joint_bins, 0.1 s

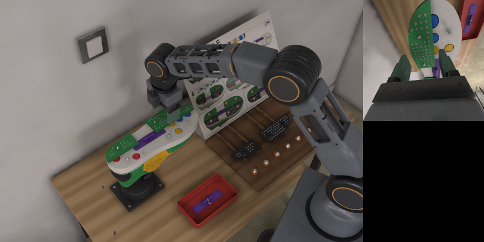R joints 0 35 80 0 65 -70, 590 3 243, 0 0 -100, -94 33 0, 63. Torso joints 516. Camera 141 633 1118, 34 -54 -77, -85 -52 -1

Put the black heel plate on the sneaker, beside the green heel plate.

132 117 142 128 125 124 170 128
